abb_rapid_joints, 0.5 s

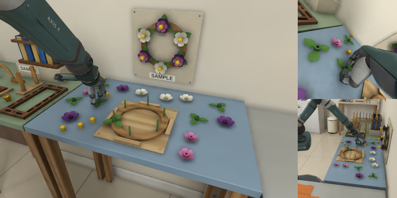R joints 12 29 107 7 0, 632 -108 6, -1 0 -100, 98 -21 -1, 9, tips 18 30 106, 18 64 108, 6 43 74. Torso joints 487. Base. Camera -1 -280 407, 85 -4 -52, -4 -100 2
MoveAbsJ [12.2,29.4,107.3,6.6,0.1], vmax, fine, tool0;
g_MoveTo 8.9;
Set_thumb [17.6,29.9,106.1];
Set_index [18.0,64.2,108.0];
Set_middle [6.3,43.4,74.3];
Set_torso [486.8];
Set_base [0.0,0.0,0.0];

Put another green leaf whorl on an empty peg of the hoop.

MoveAbsJ [12.2,29.9,107.4,5.9,0.1], vmax, fine, tool0;
g_MoveTo 2.2;
Set_thumb [17.6,34.9,106.1];
Set_index [18.0,59.2,108.0];
Set_middle [6.3,43.4,74.5];
Set_base [-0.1,0.0,0.0];
